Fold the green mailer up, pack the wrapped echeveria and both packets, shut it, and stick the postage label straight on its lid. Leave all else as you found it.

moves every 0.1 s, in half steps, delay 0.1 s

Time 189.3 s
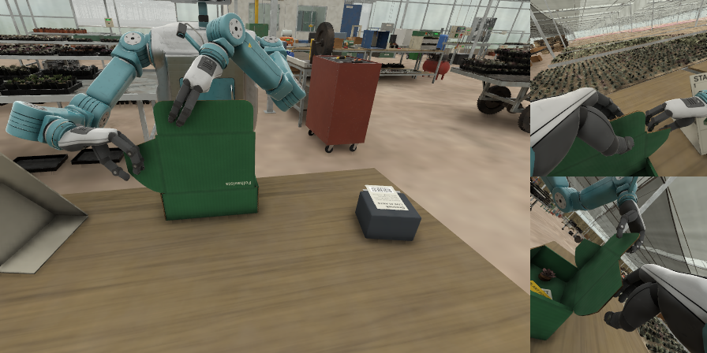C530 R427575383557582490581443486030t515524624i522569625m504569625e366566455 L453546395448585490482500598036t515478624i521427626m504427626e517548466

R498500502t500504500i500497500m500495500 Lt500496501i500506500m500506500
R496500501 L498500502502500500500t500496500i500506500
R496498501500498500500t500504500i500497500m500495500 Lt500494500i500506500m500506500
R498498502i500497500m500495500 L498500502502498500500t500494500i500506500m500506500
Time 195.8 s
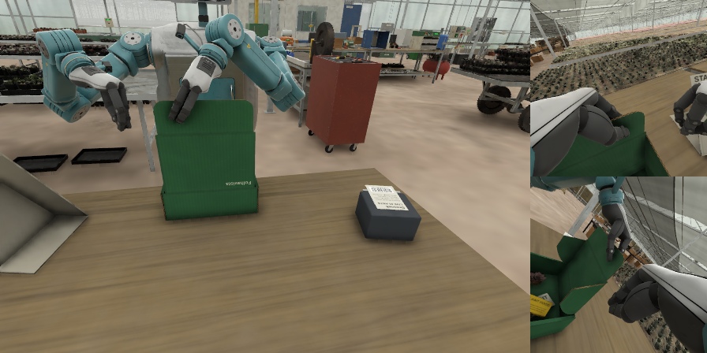C530 R421553398528594481577466447000t514539624i522548625m504549625e349560459 L452546395448585489481501598000t515461624i521449626m504449625e517548466

Rt500477500i503526501m500523501 L498504512474500495500
Rt501480500i500522499m500517500 L498504514469500494500
Rm500515500 L498504516465500493500
Rt501496500i498505499 L498506516465500491500m500507497
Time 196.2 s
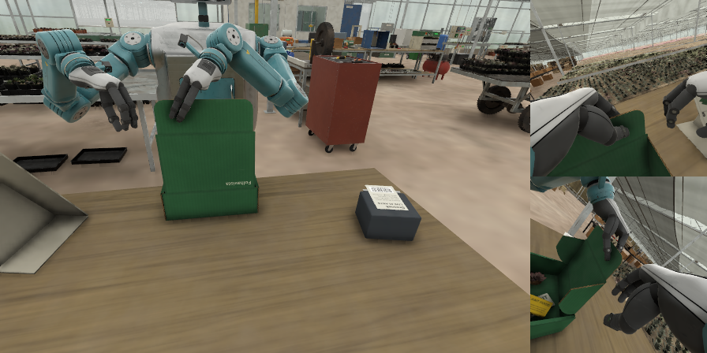C530 R421553398529594481577466447039t514518624i523575626m504570626e349560459 L452546397451583472482522596000t515460624i521449626m504449625e520553468

L498508516465500491500
R502500498 L498512516465500493500
R506494497504506499500 L498514516465502493500e523536527
R508488497511514495500 L498516514465500491500i497523489e521534527
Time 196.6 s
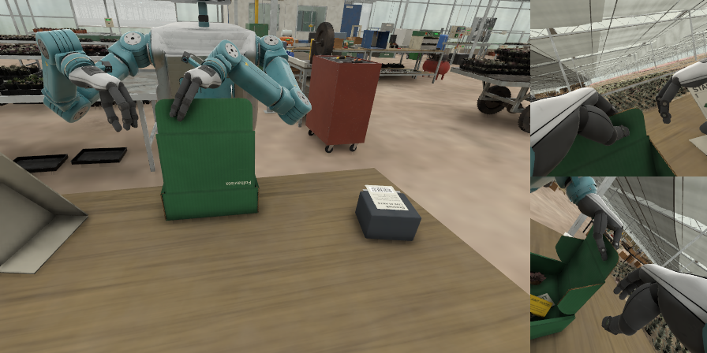C530 R421553398529594481577466446046t514516624i522577626m504576626e349560459 L451546400455575451483546587000t516460624i521448626m504449625e524561473

R513482496517520492500t501501501i499499500 L498520514465500491500
R515480492521524491500 L496522512465500493500
R517478492522526489500 L497524510465500493500
R517476492522528489500t500501500 L497526508465500491500
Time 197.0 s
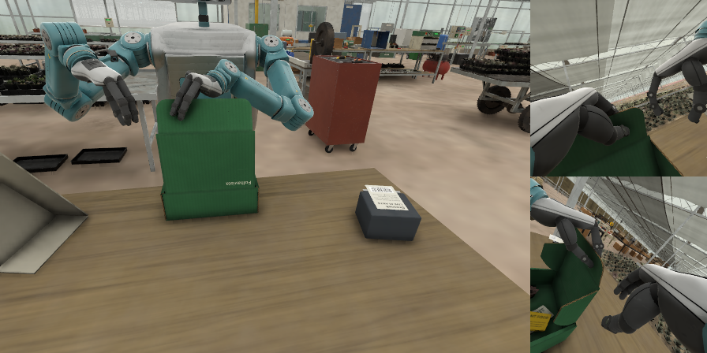C530 R424549397532594489566469431045t515517625i521576626m504576626e352558456 L451547402458562433486568572000t516460624i523447626m504449625e527568478

R515476492522528489500 L497528508463500491500
R515478492522526489500 L499530508465500491500t500474488e503542541
R515478492522526489500 L499534506465500491500e501540540
R515478492523526491500 L497536506465500491500e495542542
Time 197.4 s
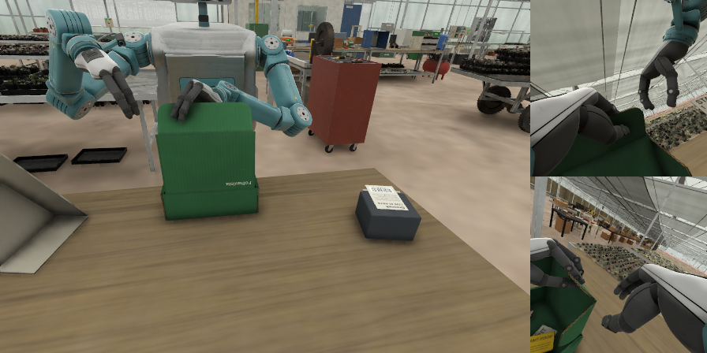C530 R428544396539592497548477415044t515517625i521576626m504576626e357555453 L451550404461544419490585551000t516459624i523447626m504448626e528577486

R517478492523526491500 L499538504465500493500t499476488m501509495e486544545
R519478492522526489500 L499540504467500494500e485540542
R527480495522526489500 L498538502473500492500
R542484499521526491500 L500532502479500493500
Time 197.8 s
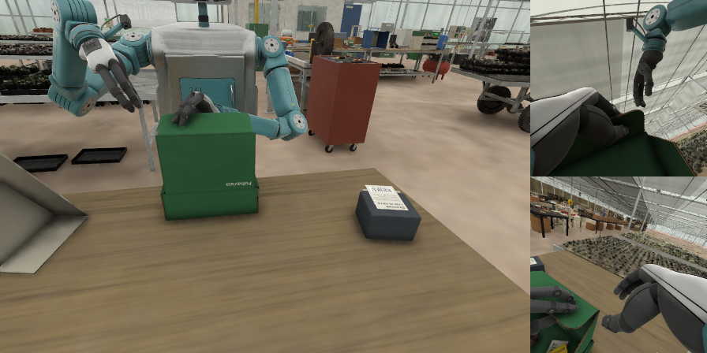C530 R432539395546589504529489405044t515518625i521576626m504576626e363552449 L450554406462523410494596528000t515459624i523448626m504447626e526585494

R570492505517518496500 L500522500488500496500
R593504512512508500500
R603510515510502501500
R605512515508500501500
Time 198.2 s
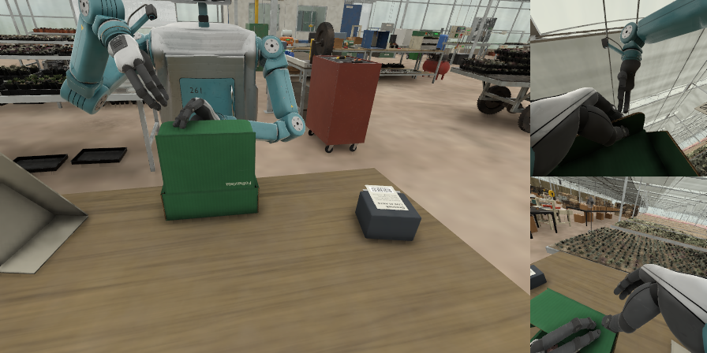C530 R448538397549587509518500402044t515518625i521576626m504576626e374548445 L450556406463516409495598519000t515460624i523449626m504447626e525587497

R605512517506500501500e562478492
R603514517506500501500e543462491 Lt502474488i496521490m501511495
R595520514510500501500e545460494
R585528511514500502500e557476499
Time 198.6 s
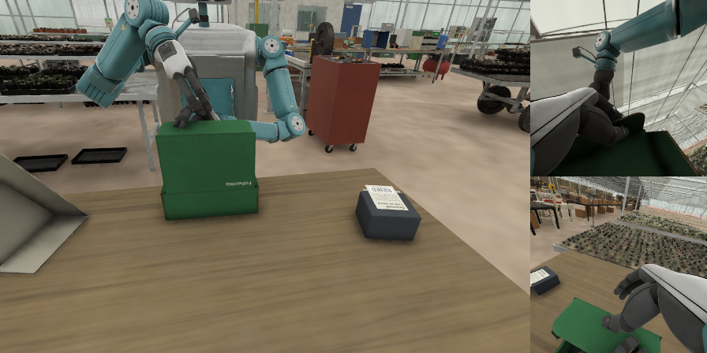C530 R470541401548587514518506402044t515517625i521576626m504576626e388543443 L450556406463516409495598520000t515460624i522449626m504447626e525587497

R571538509516500502500e558494505
R554548507514500502500e543508508
R530548504508500501500
R510546503
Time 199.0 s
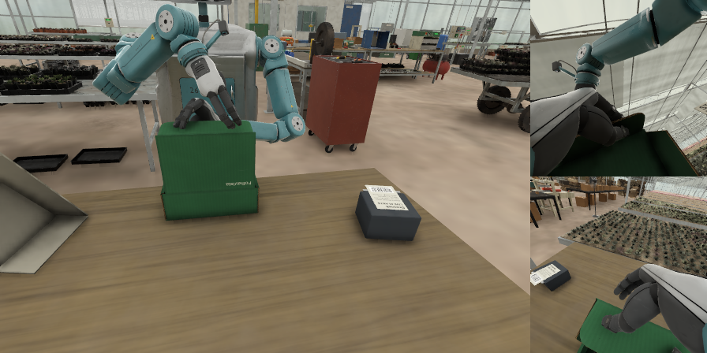C530 R483548403546586523518516403044t515517625i521576626m504576626e399540443 L450556406463517409496598520000t515460624i522449626m504447626e525587497

R500536502
R498524502
R498512502
hold
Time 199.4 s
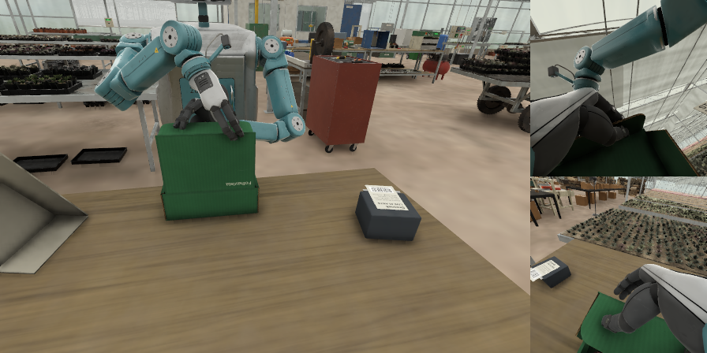C530 R484555404546585524518517403044t516518625i521576626m504576626e399545444 L450557406463517409496598520000t514461624i522450626m504447626e525587497

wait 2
Rt498499500 Lt501485495i498510496m501505498
R502504500500500500500 Lt500499500i500501500m500501500
Lt500501500i500499500m500499500
Lt500501500i501499500m500498500
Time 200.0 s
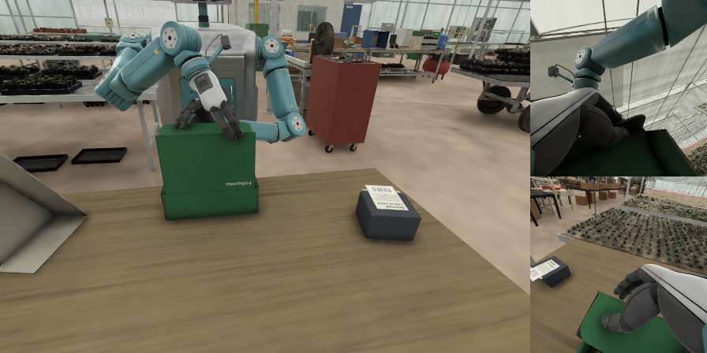C530 R484555404546585524518517403043t516518624i521576626m504576626e398545444 L450557406463517409496598520000t514462625i521449626m504447626e525587497

Rt498498500 Lt500501500i500496501m500498500
Lt500502499i500496500m500497500
Lt501508499i500491498m500491499
Lt501513499i500483497m500487499
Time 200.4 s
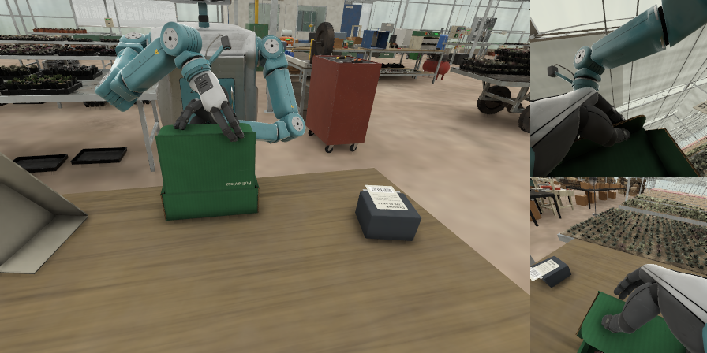C530 R484556404546585524518517403044t515517624i521576626m504576626e398545445 L450557406463517409496598520003t514465625i521448626m504445626e525587497

Lt501516500i501472496m500485500
Lt500517500i500474499m500483500
Lt500511500i499486501
Rt499503500 Lt500505500i499497502
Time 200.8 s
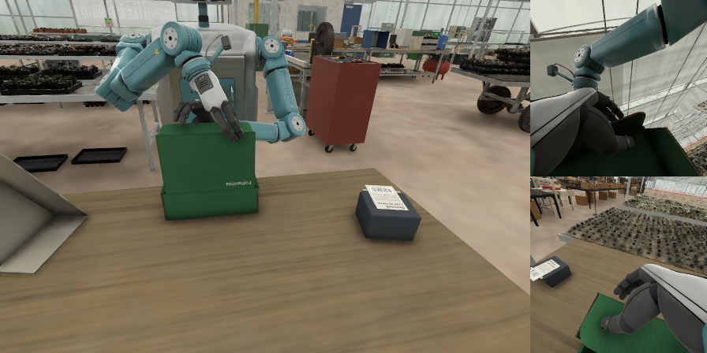C530 R484556404546585524518517403047t515515625i521576626m504576626e398545445 L450557406463518409496598521034t515478624i522428623m504431625e525587497

Rt499503499 Li500502502
Rt499504499 Li500502501
hold
hold
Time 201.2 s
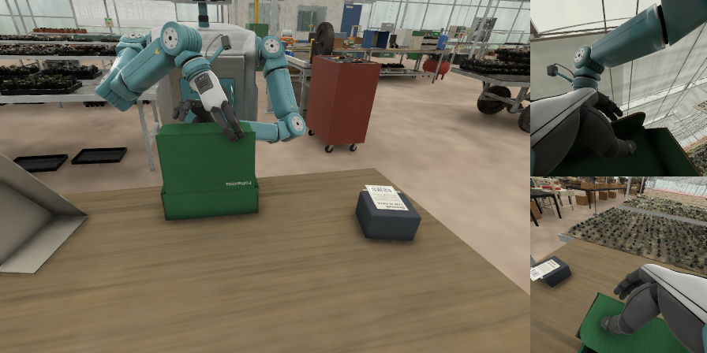C530 R484555404546585524518517403046t515515624i521576626m504576626e398545445 L450557406463518409496598520050t515486624i521420626m504421625e525587497

Rt499504500
hold
L499502506
Rt498504500 L497504520
L497506536
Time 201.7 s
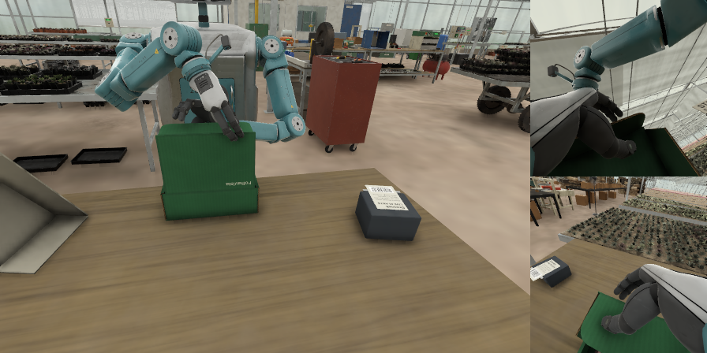C530 R484555404546585524518518403045t515517624i521576626m504576626e398545445 L450557407463517409496598520050t515486624i521421625m504421625e525587497

L496506548
L507508555502502496500
L529512558505504491500
L553518555508508487500e585480545
